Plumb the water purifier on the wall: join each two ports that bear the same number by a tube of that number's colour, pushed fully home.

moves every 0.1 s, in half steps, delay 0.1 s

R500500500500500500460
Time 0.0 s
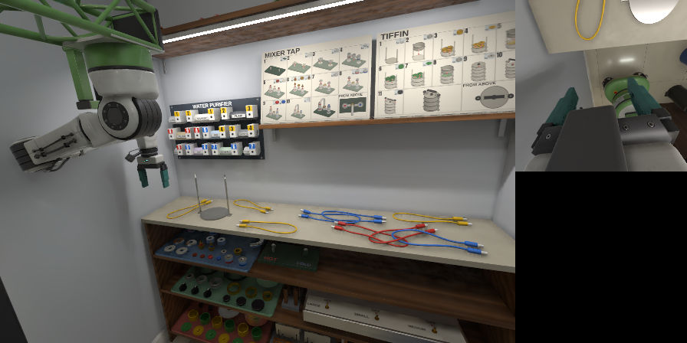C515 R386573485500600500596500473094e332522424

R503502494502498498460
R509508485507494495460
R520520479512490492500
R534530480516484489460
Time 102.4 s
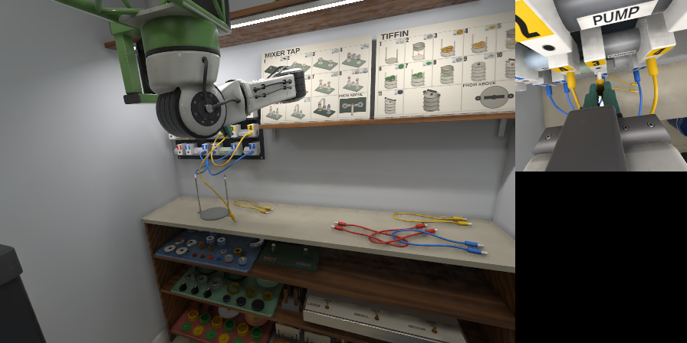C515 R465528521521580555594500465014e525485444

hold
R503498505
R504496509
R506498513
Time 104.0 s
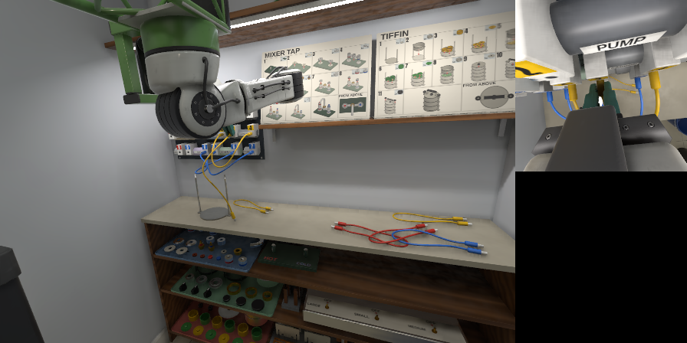C515 R467527527520582553594500465014e524485445

hold
hold
hold
hold
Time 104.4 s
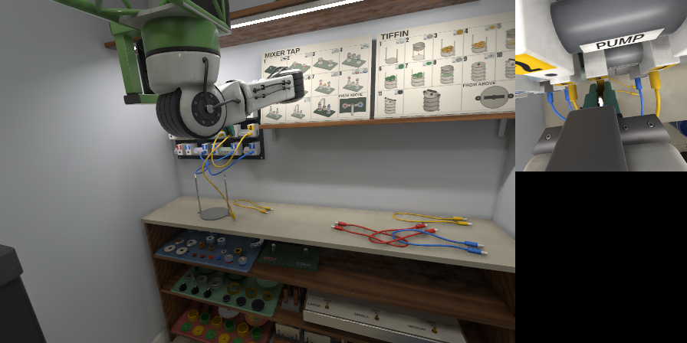C515 R467527527520582554594500465014e525486445

hold
hold
R500500500500500500500
hold
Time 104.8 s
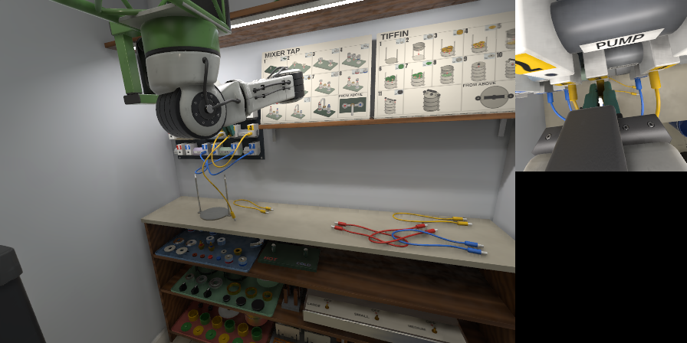C515 R467527527520582554594500465014e525486445

hold
hold
hold
R500500500500500500510
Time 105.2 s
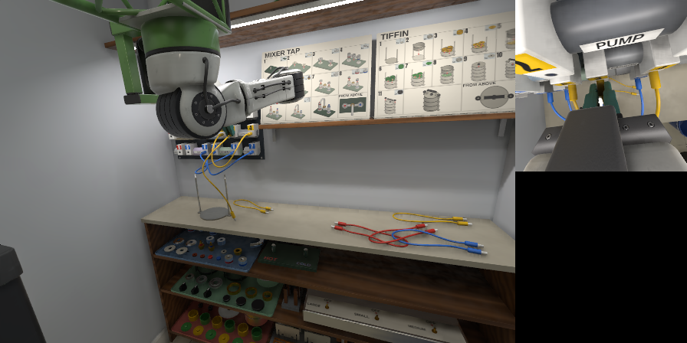C515 R467527527520582554594500465014e525486445

R500500500500500500507
hold
hold
hold
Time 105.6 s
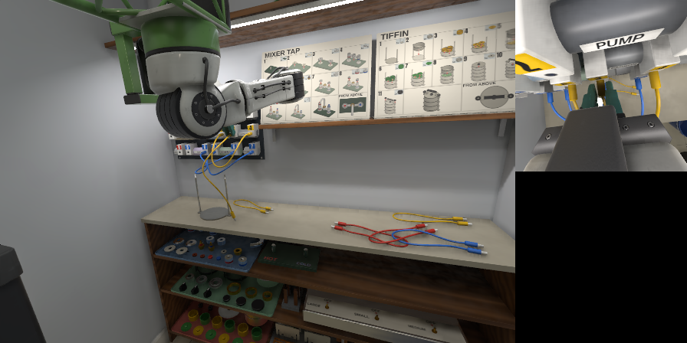C515 R467528527520582554594500465021e525486445

hold
R500486488500502500512
R502466466500502502500
R516454438496506509500
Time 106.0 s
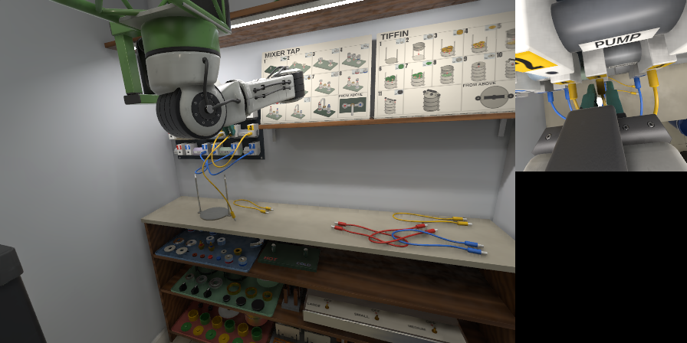C515 R467524524520582554593501464021e526484443

R537454413493510515500e554478439
R553472400490516522500e568492421
R563502394484522532500e574518410
R562536400478528539500
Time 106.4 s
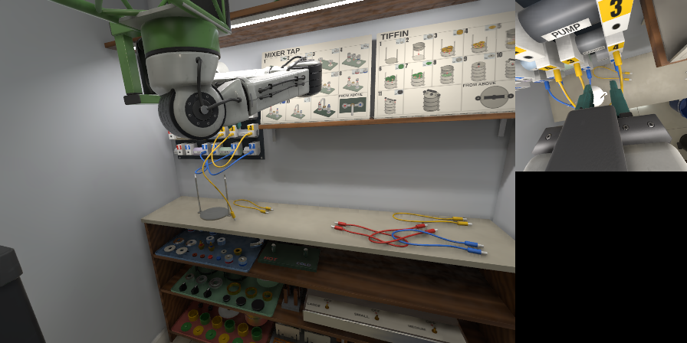C515 R475518507514587548589510456033e535482433

R556566411476532542500
R543592425475534544500
R532608439473536544500e536598429
R519616453471536543500e522598439
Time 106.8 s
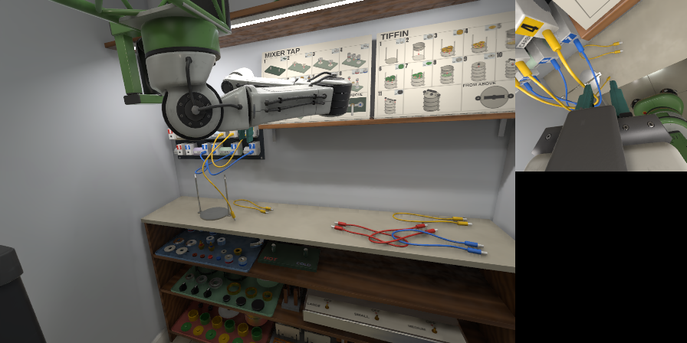C515 R486534489495595531570526434033e549497415

R509620465472536541500e510598449
R501622476474536540500
R495624485475536538500
R489622494475536536500
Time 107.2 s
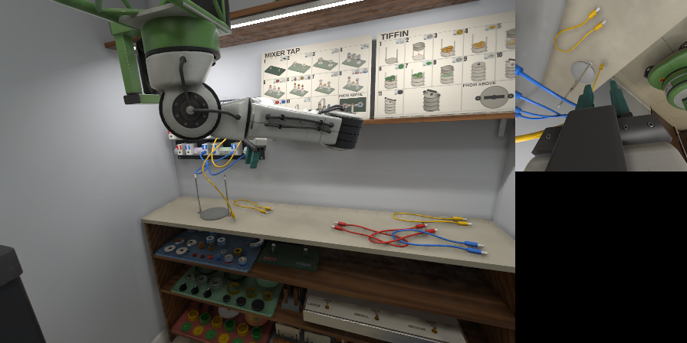C515 R488560482472595516541527413033e552518403

R484622501475534534500e473590481
R478622506476534532500e468584486
R473618511476534530500e461582493
R466612518478530528500e457578500
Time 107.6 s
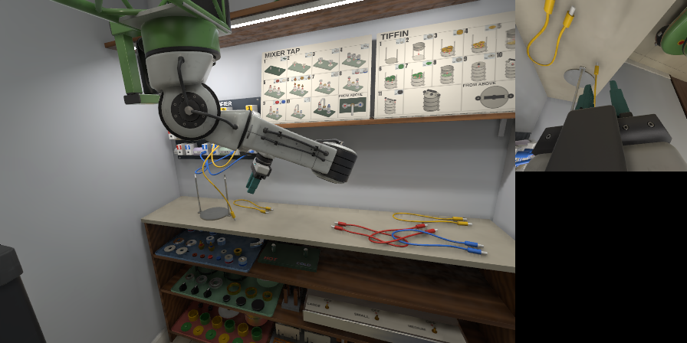C515 R484586483451587508511515402033e546539399

R459602521483526523500e456568506
R460580519489520516500e462552509
R463548513494512509500
R472524507
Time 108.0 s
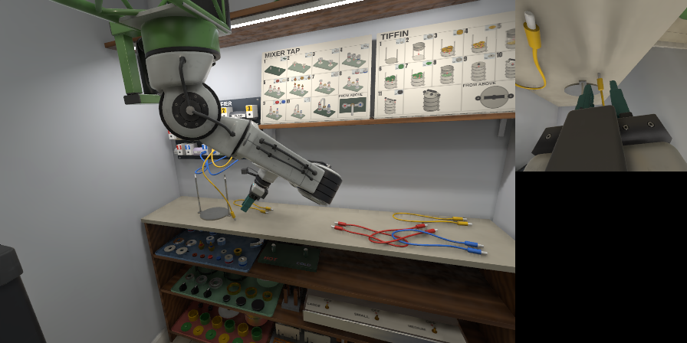C515 R476606487440579507493504400033e537553400

R487508502
hold
R500498500500500500500
hold
